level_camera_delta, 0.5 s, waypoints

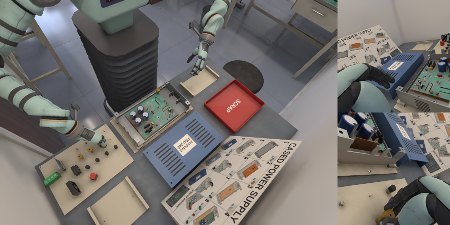R -223 697 226, 0 100 0, 95 0 -32, 9, tips 13 27 104, 17 48 106, 3 49 105. L 148 580 553, -45 86 -23, -15 19 97, 78, tips 12 6 104, 18 -84 105, 3 -85 106. Base. Camera 731, 7 88 48, 100 -8 0

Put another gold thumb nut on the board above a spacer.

R500470499500500500491t501509498i500493498m500497499 Lt500501500i500499500m500500499 B500500500
